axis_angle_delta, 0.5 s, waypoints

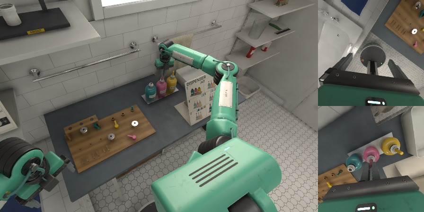R 552 -695 192, 0 0 -100, -63 -78 0, 7. L 453 122 371, 0 0 -100, 0 -100 0, 110. Base. Camera 149 98 957, 29 -56 -78, -84 -54 8

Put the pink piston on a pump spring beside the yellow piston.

right position: -0.1 0.0 -1.5; rotation: -0.16 0.62 0.77 0.1; gripper: 0.0
left position: 0.0 0.0 0.0
base: 0.0 0.0 0.0
